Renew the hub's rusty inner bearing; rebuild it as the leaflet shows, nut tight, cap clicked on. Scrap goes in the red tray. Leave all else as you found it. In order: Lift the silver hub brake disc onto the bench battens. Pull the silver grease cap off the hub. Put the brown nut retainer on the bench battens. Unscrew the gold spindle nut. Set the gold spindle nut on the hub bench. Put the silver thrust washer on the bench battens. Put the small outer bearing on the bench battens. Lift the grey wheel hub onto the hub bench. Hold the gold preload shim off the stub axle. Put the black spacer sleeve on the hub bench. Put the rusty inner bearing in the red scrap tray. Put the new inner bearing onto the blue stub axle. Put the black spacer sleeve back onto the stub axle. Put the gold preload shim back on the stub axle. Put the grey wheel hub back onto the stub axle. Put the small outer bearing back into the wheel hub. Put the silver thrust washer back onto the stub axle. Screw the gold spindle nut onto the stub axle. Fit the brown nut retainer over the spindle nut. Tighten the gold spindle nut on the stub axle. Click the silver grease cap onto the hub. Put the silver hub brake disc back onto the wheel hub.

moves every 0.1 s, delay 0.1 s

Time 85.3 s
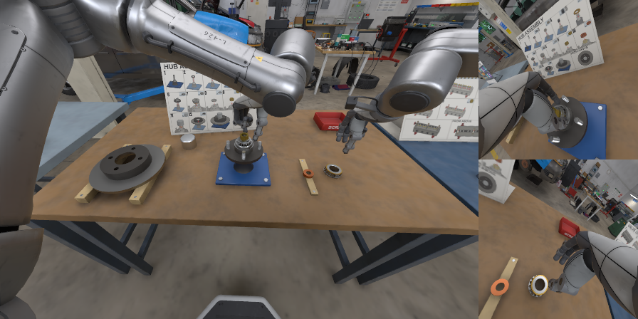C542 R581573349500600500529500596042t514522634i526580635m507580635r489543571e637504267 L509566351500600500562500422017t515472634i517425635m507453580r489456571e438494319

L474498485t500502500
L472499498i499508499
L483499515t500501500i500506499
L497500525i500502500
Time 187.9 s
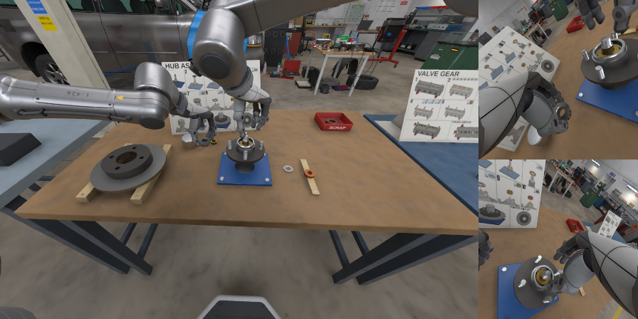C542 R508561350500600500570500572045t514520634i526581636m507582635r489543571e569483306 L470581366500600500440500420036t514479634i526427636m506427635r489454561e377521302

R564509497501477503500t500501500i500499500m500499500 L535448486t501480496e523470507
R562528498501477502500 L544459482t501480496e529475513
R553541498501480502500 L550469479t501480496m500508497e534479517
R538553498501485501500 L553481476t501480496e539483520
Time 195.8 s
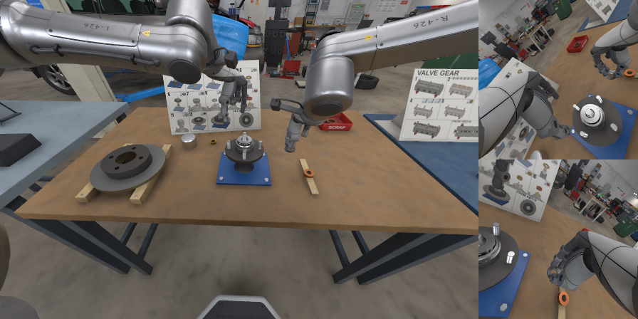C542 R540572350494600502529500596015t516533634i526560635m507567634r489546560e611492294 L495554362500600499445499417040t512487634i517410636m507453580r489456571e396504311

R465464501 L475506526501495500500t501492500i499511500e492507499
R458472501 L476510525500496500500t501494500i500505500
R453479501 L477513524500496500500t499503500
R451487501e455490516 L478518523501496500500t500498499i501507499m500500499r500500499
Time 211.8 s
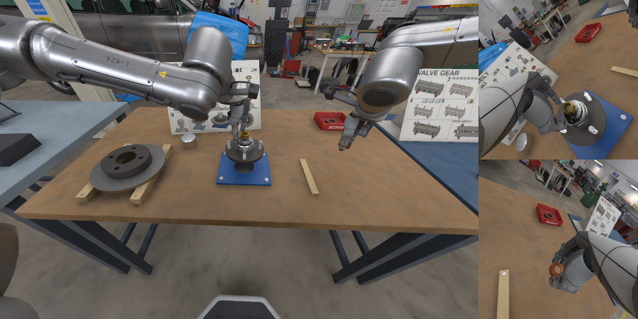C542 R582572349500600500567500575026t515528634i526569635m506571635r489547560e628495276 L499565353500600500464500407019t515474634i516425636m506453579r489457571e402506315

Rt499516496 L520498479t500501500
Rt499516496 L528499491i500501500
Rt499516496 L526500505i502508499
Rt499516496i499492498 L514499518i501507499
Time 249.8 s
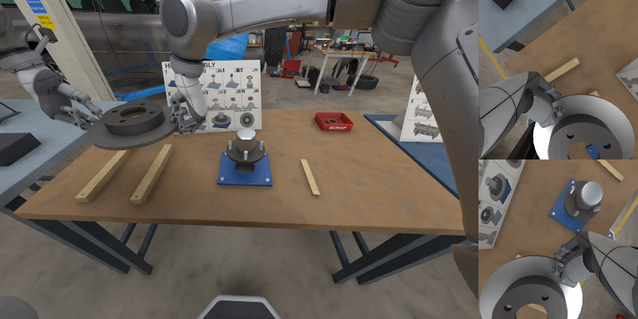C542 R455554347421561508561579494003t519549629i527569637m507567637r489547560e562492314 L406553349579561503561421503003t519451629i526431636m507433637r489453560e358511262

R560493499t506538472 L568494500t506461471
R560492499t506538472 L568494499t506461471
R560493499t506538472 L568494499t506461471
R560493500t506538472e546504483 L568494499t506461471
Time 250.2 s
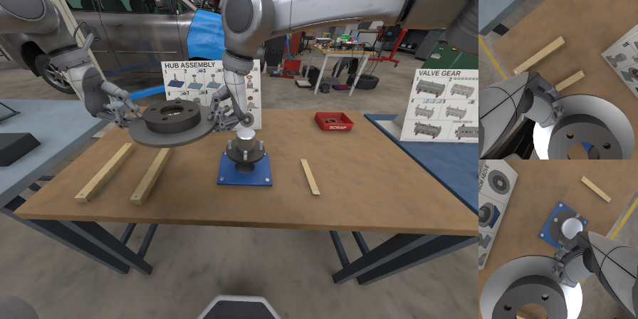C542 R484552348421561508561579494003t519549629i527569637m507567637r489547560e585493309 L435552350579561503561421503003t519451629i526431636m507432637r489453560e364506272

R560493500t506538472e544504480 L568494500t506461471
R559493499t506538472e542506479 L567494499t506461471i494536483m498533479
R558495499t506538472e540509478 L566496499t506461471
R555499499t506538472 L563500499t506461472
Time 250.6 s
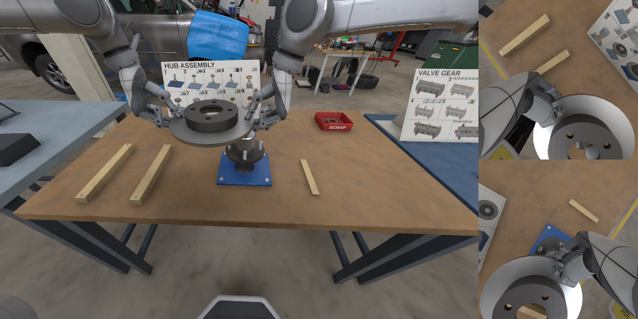C542 R510553349421561508561579494003t519549629i527569637m507567637r489547560e606496301 L460552351579561503561421503003t519450629i526431636m507432637r489453560e374501286

R541511499t506538472 L549512499t506461471
R524522499t506538472 L532522498t506461471e522500522
R507521499500500499500t506538472 L514522498t506461471
R497512498t505538472 L505513498t506461471
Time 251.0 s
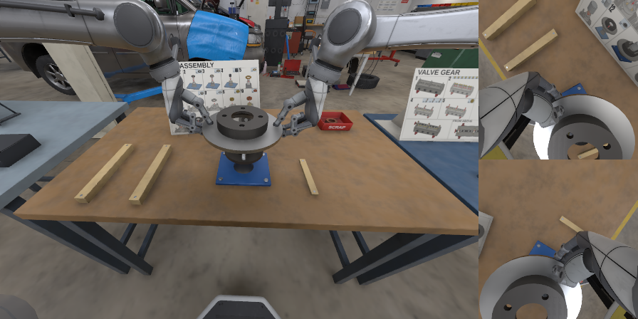C542 R527557350421561508561579494003t519550629i527569637m507568637r489547560e619502294 L478557351579561503561421503003t519450629i527431636m507432637r489453560e383500297

R494501497t505538472 L502503497t506461471
R495496497t505538472 Lt506461471
Rt505538472 Lt506461471
Rt505538472 L504494498t506461471
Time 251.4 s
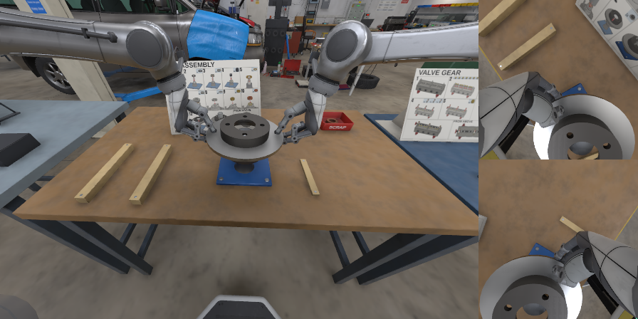C542 R529564350421561508561579493003t519550629i527569637m507568637r489547560e620504294 L480564351579561503561421504003t519450629i527431636m507432637r489453560e385501298

R496495498t505538472 L504496498t506461471
R496505497t505538472 L504506497t506461471
R496515496t505538472 L504516496t506461471
R496518497t505538472e497505507 L504519497t506461471
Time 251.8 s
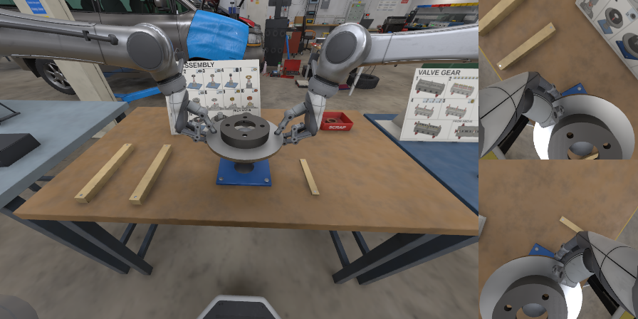C542 R529566350421561508561579493003t519550629i527569637m507568637r489547560e620504294 L480565351579561503561421503003t519450629i527431636m507432637r489453560e384501299

R496515499t505538472e495503507 L503515498t506461471
R496511498t505538472 L503513498t506461471
R496511497t505538472 L503513497t506461471
R498512498t505538472 L502513498t506461471
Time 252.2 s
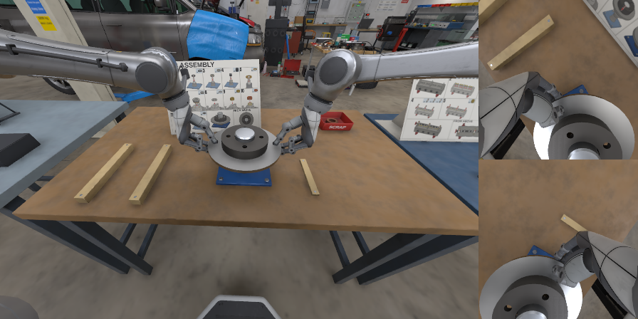C542 R529575349421561508561579493003t519550629i527569637m507568637r489547560e620507296 L480575351579561503561421504003t519450629i527431636m507432637r489453560e384505301

R499513498t505538472 L501513498t506461471
R500512498t506538472 L499513498t506461471
R501510498t506538472 L498511498t506461471
R503501498t506538472 L497502498t506461471
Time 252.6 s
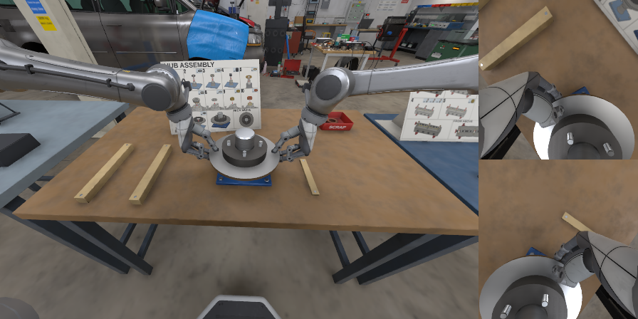C542 R529582349421561508561579493003t519549629i527569637m507568637r489547560e621510297 L480582351580561503560420503003t519451629i527431636m507432637r489453560e383508303

Rt506539471i493465483 Lt506460471i493535484m498532480
Rt506540471m498468480 L498498499t506460471
Rt506540471 Lt506460471
R501501499t504532481i495473489m499475486 L499501499t504468480i495527489m498525486
Rt501512495i498490498m499491497 L498500499t501488495i498509498m499509497
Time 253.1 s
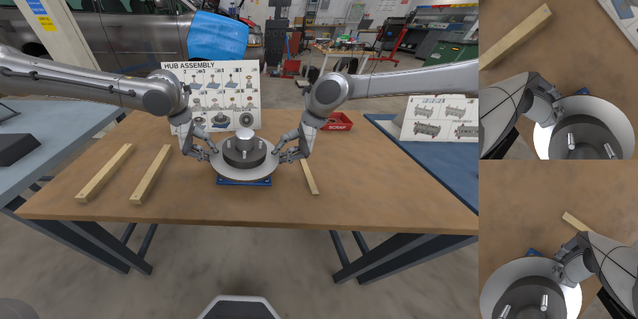C542 R530584349421561508560580494003t519548629i526568636m507567637r489547560e621511298 L480584351580560503560420503003t519451630i527432636m507433637r489453560e383510303

Rt500499500i499500500m501500500 Lt500499500i499500500m499500500
R502500500i499501500m502501500 L498500500t500500499i498499500m498499500
R502500499m501501499 L498500499t500500499i499500499m500499499
R502500499t500501499i500501499m500501499 L498500499i499500499m500499499
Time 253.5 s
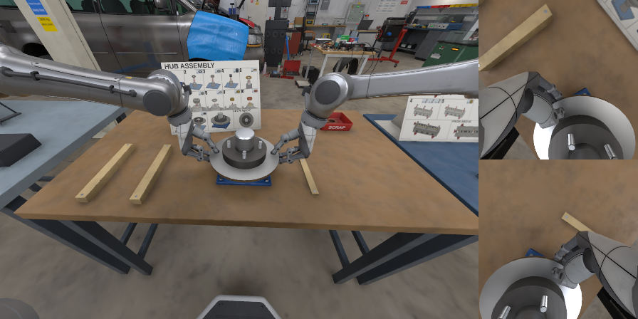C542 R530584350421561508561579494008t518544631i527569637m507568638r489547560e621512299 L479584351580561503560420503008t518455631i528430637m507432638r489453560e383510304

R503500499t500499499i499503499m500503499 L496499499t500500499i499497499m500497499e501497500
R511498499t499493501i499506499m500506499r500498504 L488498499t499507501i499494500m500494499r500501503
R521495498t497486503i499507500m500507499r500499505 L479495499t497515503i499493500m500493499r500503506
R533486498t497481503i500507500m500508499r500499506 L466486500t497519503i499493500m500493499r500503507
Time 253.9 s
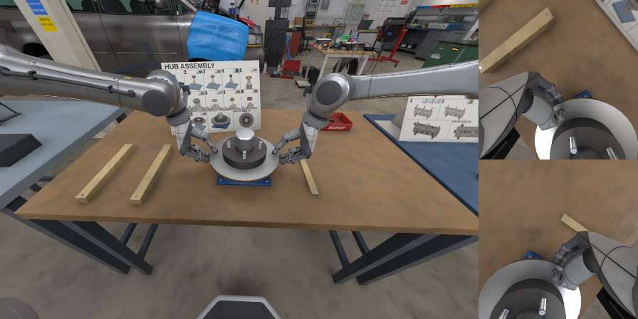C542 R532585350422562508561579494014t517541630i526572636m507571637r489547561e622512297 L477584351579561503561421503014t518458630i527427636m507428637r489453561e382509303

R543475498t497484502i500508500m500508499r500499506 L457475501t497517502i499492499m500492499r500502507
R548463498t498487501i500509500m500509500e522493466 L452463501t498513501i500491500m500491500
R548456498t498491501i500507500m500508500r500498504 L451455501t498510501i500492500m500492500r500500503
R541458499t499494500 L458458501i500497500
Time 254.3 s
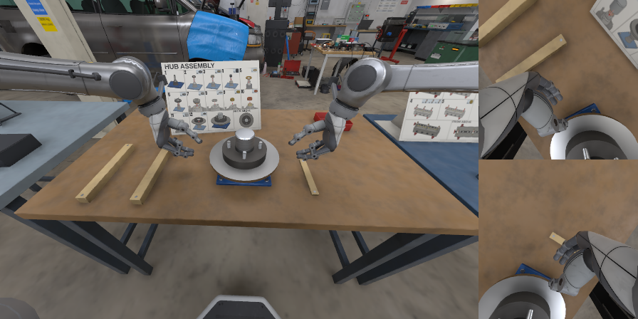C542 R549576349421561508561579494044t514521634i526582636m507581635r489545569e632511285 L460575352579561503561421503045t514478634i525417635m507418635r489457570e372508291

R531467500 L468468501r500500501
R517482501r500500501 L483482501
R505493500 L494493501
hold
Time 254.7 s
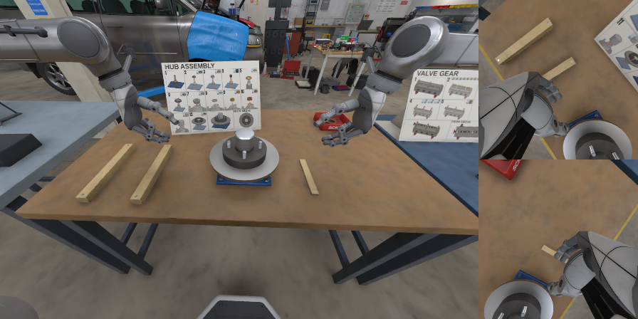C542 R563562350421561508561579494054t513516634i526586636m507586636r489543571e636509277 L447562353579561503561421503055t513485634i526414635m507414636r489457571e367507282

L500499499
hold
hold
hold
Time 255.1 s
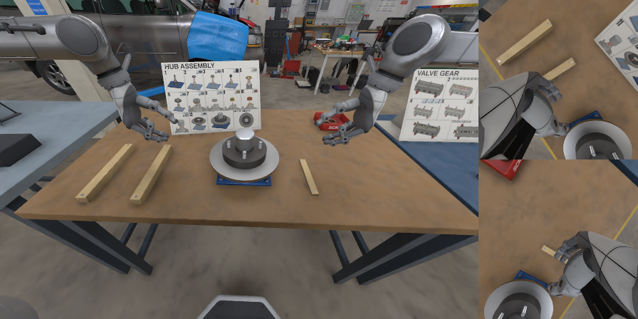C542 R562562350422562508561579494054t513516634i526586636m507586636r489543571e636509276 L446562353579561503561421503055t513485634i526414635m507414636r489457571e367507282

R499499499 L499499499
hold
hold
hold
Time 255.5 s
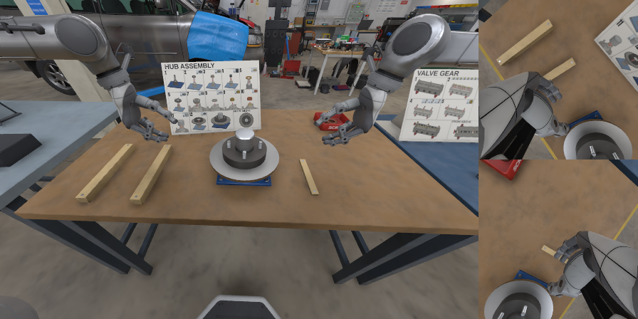C542 R562562350422562508561579494054t513516634i526586636m507586636r489543571e636509277 L446562353579562503561421503055t513485634i526414635m507414636r489457571e367507282

hold
hold
hold
hold
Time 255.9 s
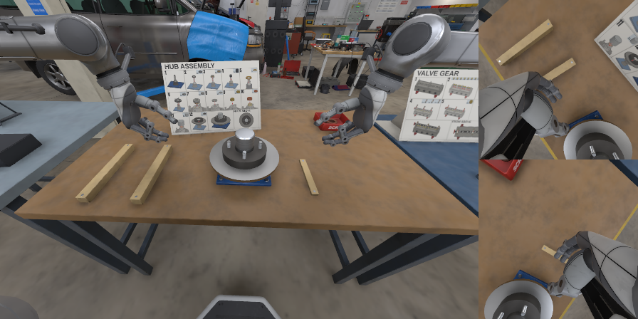C542 R562562350422562508561579494054t513516634i526586636m507586636r489543571e636509277 L446562353579562503561421503055t513485634i526414635m507414636r489457571e367507282

hold
hold
hold
hold
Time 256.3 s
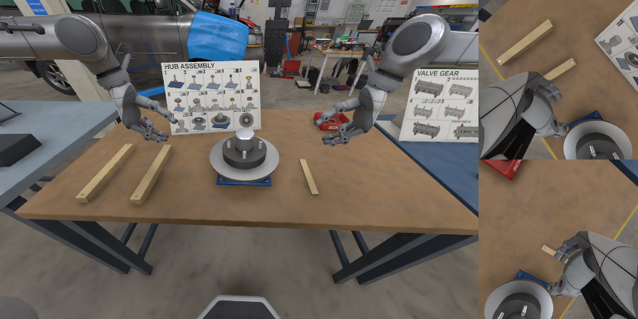C542 R562562350422562508561579494054t513516634i526586636m507586636r489543571e636509277 L446562353579562503561421503055t513485634i526414635m507414636r489457571e367507282

done
